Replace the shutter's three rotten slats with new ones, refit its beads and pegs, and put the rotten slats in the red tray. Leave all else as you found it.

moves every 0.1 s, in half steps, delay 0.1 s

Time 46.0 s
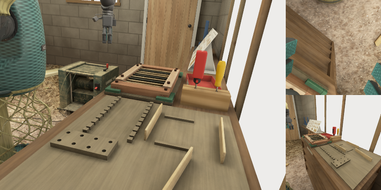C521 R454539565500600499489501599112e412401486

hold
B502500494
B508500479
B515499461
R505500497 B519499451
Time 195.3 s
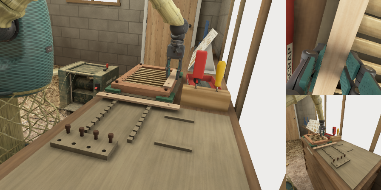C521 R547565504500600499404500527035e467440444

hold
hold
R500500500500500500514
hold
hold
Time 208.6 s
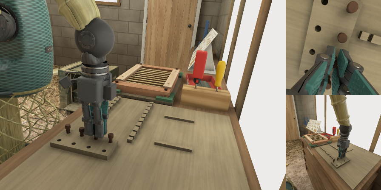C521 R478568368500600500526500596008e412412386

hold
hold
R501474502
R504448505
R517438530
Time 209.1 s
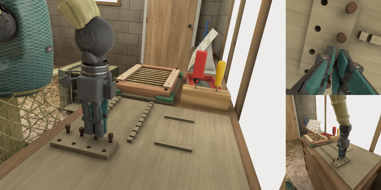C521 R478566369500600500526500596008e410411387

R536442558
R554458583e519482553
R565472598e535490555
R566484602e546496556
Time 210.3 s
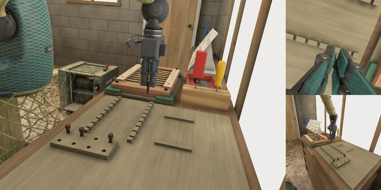C521 R515549425499600499526501596008e430407424

R567494604e544522561
R569494603e542526560
R569496603e542528560
R566500602e543532560
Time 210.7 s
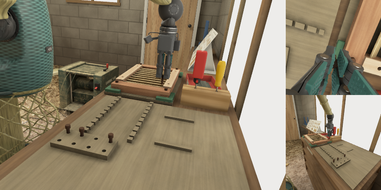C521 R530548448499600499526501596008e440412439

R561506596
R551520576
R537528556
R521520528
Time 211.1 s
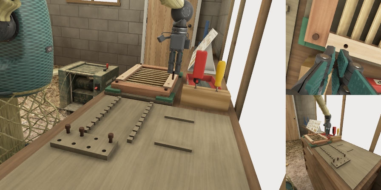C521 R543550468499600499526501596008e449419452

hold
hold
hold
hold
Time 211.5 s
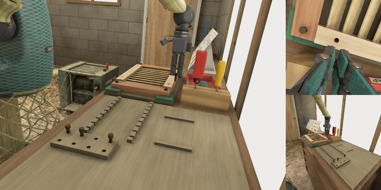C521 R545552472500600499526500596008e451422454

hold
R485504505
R469508509
R467510510
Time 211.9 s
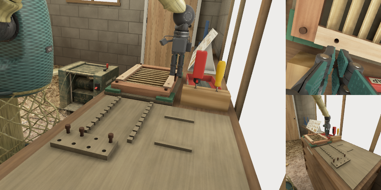C521 R544553472500600500526500596008e451421454

R475512507
R486516504
R496516502
R500514500
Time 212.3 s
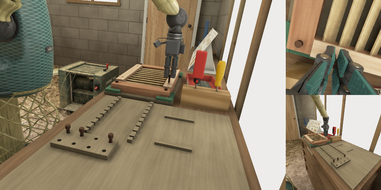C521 R539556474500600499526500596007e449420455

R500512500
R500518500
R500522500
hold
hold
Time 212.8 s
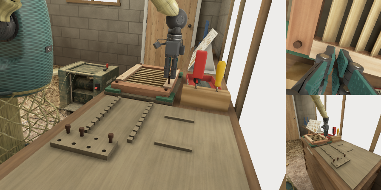C521 R539556474501600500526500596007e450420455

R500514500
R500506500
R500496500
R498488501
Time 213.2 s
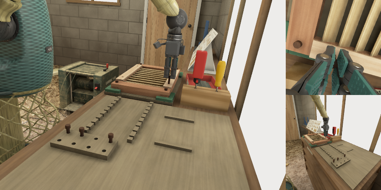C521 R539556474500600500526500596007e449420455

hold
R500494500
hold
hold
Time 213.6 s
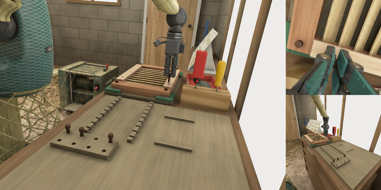C521 R539555474500600499526501596007e449419455

R525490493
R546484486
R535490489
R512498497
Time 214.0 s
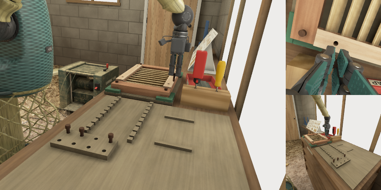C521 R545553472500600499526501596007e451421454

hold
R498498501
R497502499
R484504503
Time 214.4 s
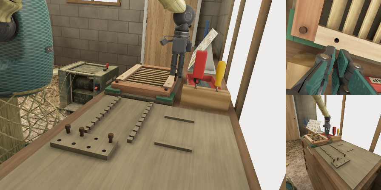C521 R545553472500600499526501596007e451422454

R471506508
R467510510
R475516509
R486518504
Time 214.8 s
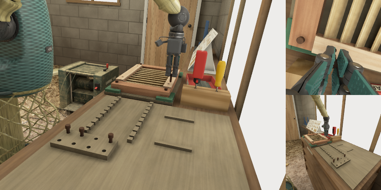C521 R540554473500600499526500596007e449420455

R496514502
R498512501
R500512500
R501510502
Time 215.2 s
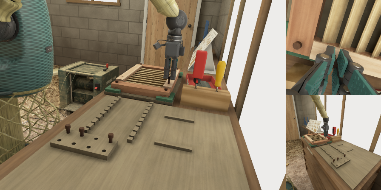C521 R538558473500600499526500596007e450421456

R501508502
R499506503
hold
hold
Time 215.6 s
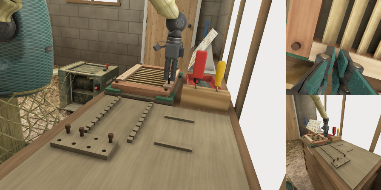C521 R539559473500600499526501596007e451421456

hold
R500514500
R500524500
R500530500
R500530500
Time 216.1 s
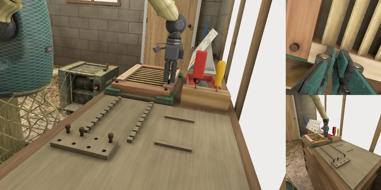C521 R539561473500600499526501596007e452422456

R500522500
R500514500500500500500
hold
hold
R500506500500500500516
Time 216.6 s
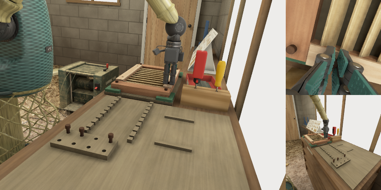C521 R539563473500600499527501596007e453424456

R500500500
R500498500
hold
hold
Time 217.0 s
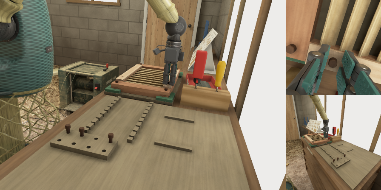C521 R539563474500600499527501596023e452423457

hold
hold
R500486500
R498470496500500500506
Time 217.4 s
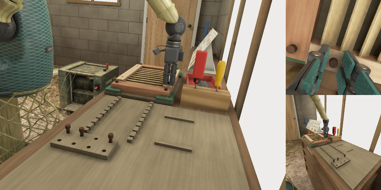C521 R539563473500600499527501596024e452423456

R485454471
R470452441e461462451
R460462413
R453480396
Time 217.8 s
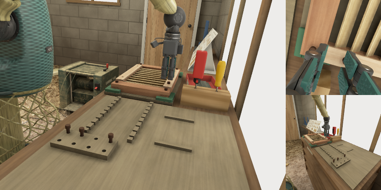C521 R534554465501600499527501596030e447417451

R448492392
R448496392
R448498392
R448500392
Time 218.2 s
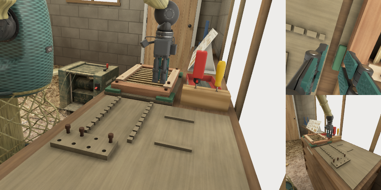C521 R523552441500600500527500596030e438411436

R448500392
R448500392
R448500392
R448500392e459494431
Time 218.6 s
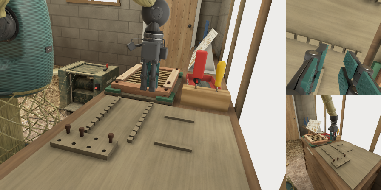C521 R512552417500600500527500596030e430408421

R450498391
R448500392
R448500392
R449502393
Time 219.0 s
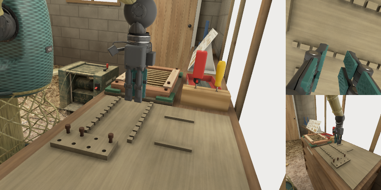C521 R501552393500600500527500596030e420407405

R452508394
R455514402
R464524422e480516450
R473530444
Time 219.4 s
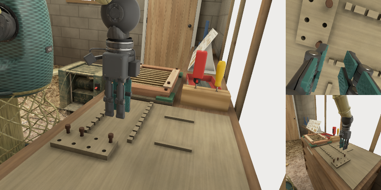C521 R491554371500600500527500596030e412408392

R487522471
R497508493
hold
hold
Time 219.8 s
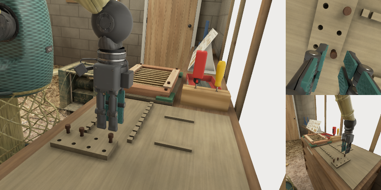C521 R488558366500600500527500596030e411411386

R500520500500500500494
R503542501
R503546501
R501534502
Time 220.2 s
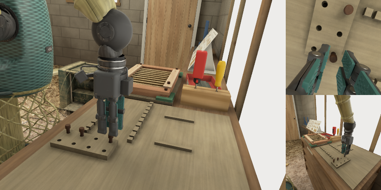C521 R489564366500600500527500596024e414413385

R499516503
hold
hold
R500498500500500500476
hold
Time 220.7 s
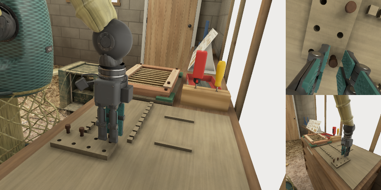C521 R489567366500600500527500596024e417415385

hold
hold
hold
hold
R498474501
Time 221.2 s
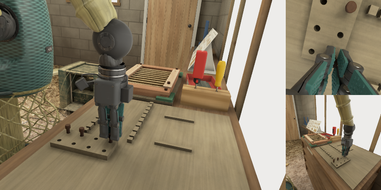C521 R489567366500600500527500596008e417415385

R501448506
R511430530
R525428557
R539444585
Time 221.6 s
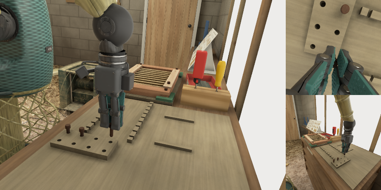C521 R489558368500600500527500596008e412411388

R548462606e522480565
R550478616e532488564
R552486619e537492565
R554492618e541498565
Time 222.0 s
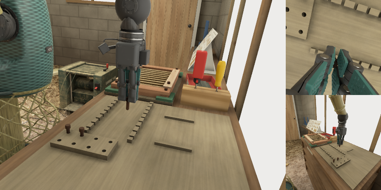C521 R499549390500600499527501596008e416406403

R553496617e541502565
R553496617e541504565
R552498619e542506567
R552498619e540510568
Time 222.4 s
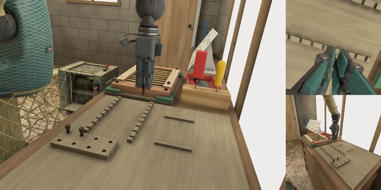C521 R510548415499600499527501596008e425405418

R554498618e538514568
R553498617e538516568
R551498617e538518568
R554498618e537520569
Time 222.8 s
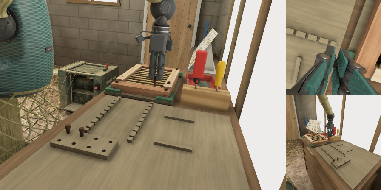C521 R521547441499600499527501596008e434408435

R554498618e537524569
R553498617e534528568
R553498617e534530568
R551498617e532532569
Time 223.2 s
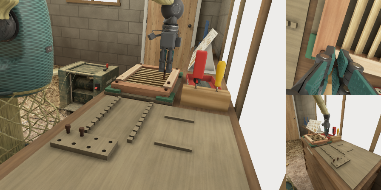C521 R533547466500600499527501596008e442413451

R551498617e532536569
R553498617e531542567
R553500617e533546566
R553502617e534550564
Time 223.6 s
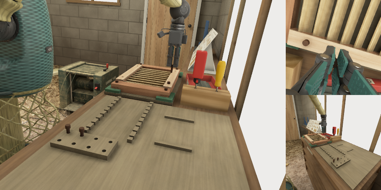C521 R544547492500600499527501596008e449421466

R553504617e543556543
R551508611e551564517
R547512604e553568507
R541522585e548568510
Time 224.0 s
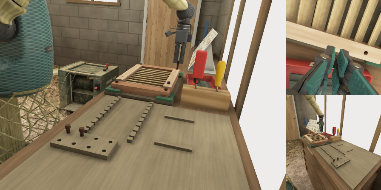C521 R555548518499600499527501596008e458434476

R530528563e536556517
R515522535
hold
R501498497
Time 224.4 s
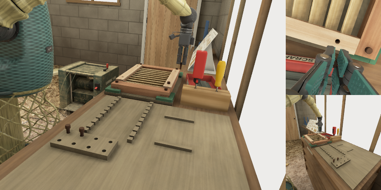C521 R562553532500600499527501596008e465446480

hold
R497500499
R486504502e500494489
R472504506e499490478
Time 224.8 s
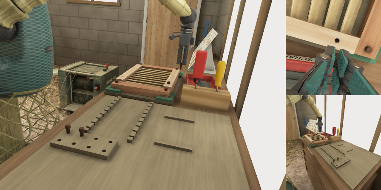C521 R562553532500600500527500596008e465445480

R471508508e498490486
R477514508e497494497
R487516506e501500502
R494514502e503504503
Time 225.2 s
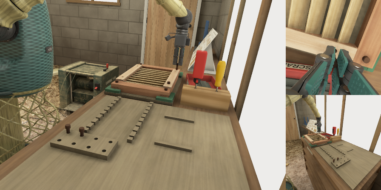C521 R556555534500600500527500596008e465443477

R499512498e505506502
R500512500e504506500
R498510501
R498508501
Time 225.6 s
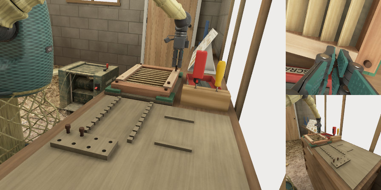C521 R556558534500600500527500596008e465444477

R500506500
hold
hold
R500514500
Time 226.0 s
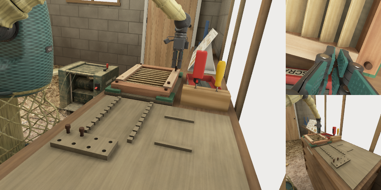C521 R556559534500600500527500596008e466445477

R500526500
R500534500
R500530500
R500532500
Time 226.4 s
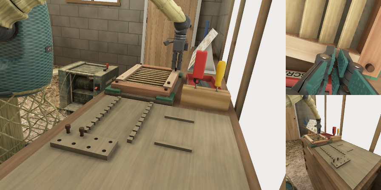C521 R556561534501600500527500596007e466446478

hold
hold
R500506500498500501516
R500498500
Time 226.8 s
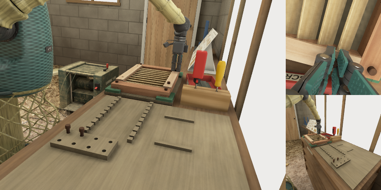C521 R555563534500600500527500596007e467447478

hold
hold
R500498500
hold
hold
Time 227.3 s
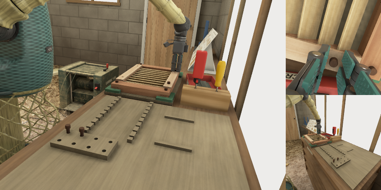C521 R556563534500600499527501596024e467447478

R499484498
R497470493500500500506
R481458467
R462454434
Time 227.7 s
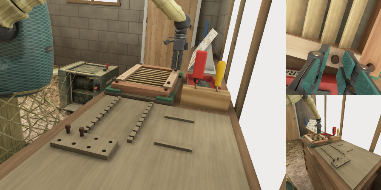C521 R555559533500600499527501596028e466445478

R450462406e464428426
R442478392e461432416
R438490387
R438494387
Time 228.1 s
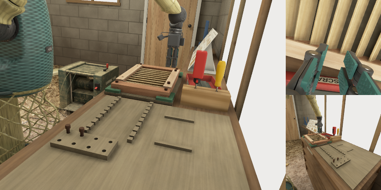C521 R544552512500600499527500596030e458430464

R438496387
R438500387
R439500385e458462418
R439500385
